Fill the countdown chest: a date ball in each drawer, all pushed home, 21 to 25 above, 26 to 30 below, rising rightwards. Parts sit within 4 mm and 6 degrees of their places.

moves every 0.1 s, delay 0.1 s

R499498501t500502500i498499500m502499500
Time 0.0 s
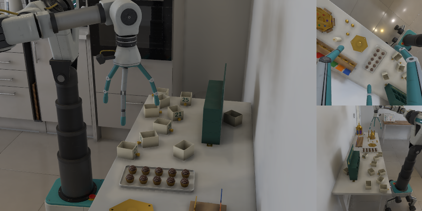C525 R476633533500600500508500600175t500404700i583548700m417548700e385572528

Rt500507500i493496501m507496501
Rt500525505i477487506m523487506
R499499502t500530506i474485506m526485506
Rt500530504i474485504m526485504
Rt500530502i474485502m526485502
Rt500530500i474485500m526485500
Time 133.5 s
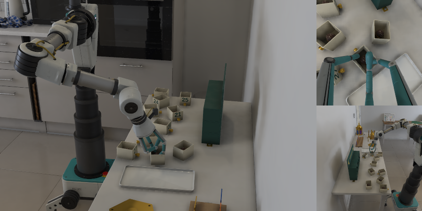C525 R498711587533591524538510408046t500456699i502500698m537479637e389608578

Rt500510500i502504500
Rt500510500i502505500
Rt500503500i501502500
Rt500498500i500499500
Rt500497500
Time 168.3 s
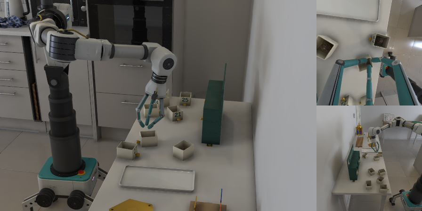C525 R484691612476597502416478550015t500486699i512507699m488507699e415600591

R478521471500481500500
R488520485
R495513495
hold
hold
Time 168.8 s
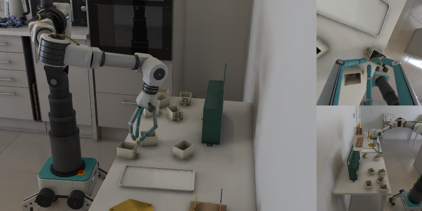C525 R477699601476597497407478530015t500486699i512507699m488507699e407603587

hold
hold
R496503497
R493507493
R490511490
R490512489500501500500
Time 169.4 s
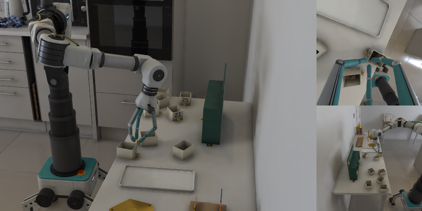C525 R477700600476597497407478530015t500486699i512507699m488507699e407604587

R492513492
R495514496
R497514499
R498513500
R499508501
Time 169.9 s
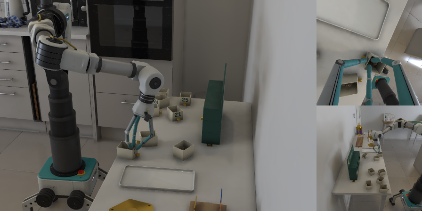C525 R474706597476597497408478531015t500486699i512507699m488507699e405606586

R499504501
Rm499500501
Ri501500501
hold
Rm497500501
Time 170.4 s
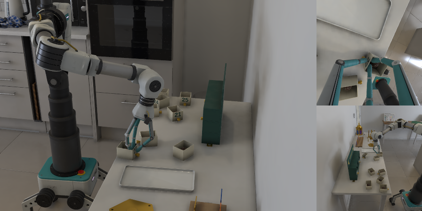C525 R474708597476597497408478531013t500486699i511507699m490507699e405607586

Rt500504500i497498500m502497501
Ri496497500
Rt500504500m503497500
Rt500504500i496498500m504497500
Rt500499500i496498500m504497500
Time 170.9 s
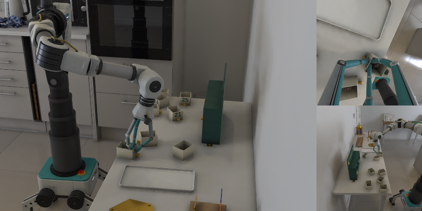C525 R474709597476597497408478531005t500490699i507504699m493504700e405607586

Ri496497500m504497500
Rt500507497i492495496m509494496
Rt500525490i472484484m529484484
Rt500539481i456475469m545475468
Rt500542477i451471463m550471462
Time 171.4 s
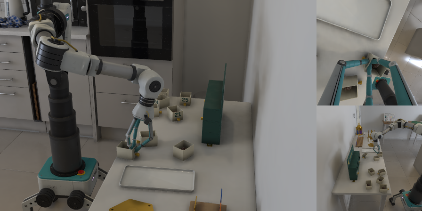C525 R474709597476597497408478531000t500492698i504503699m496503699e405607586

R499494501t500539478
R500487502499501501500t500538479
R502477505499507501500t500538480
R505466510499515502500e505489502
R510460519499525502500e510486504
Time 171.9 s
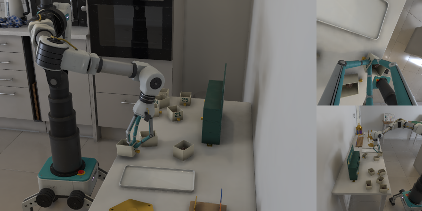C525 R474704597475597497409477535000t500495696i503504698m496503699e405606586

R518458531499535502500e517484507
R524463542500542501500
R527470549501546501500
R528478552501549501500
R528483552501550500500
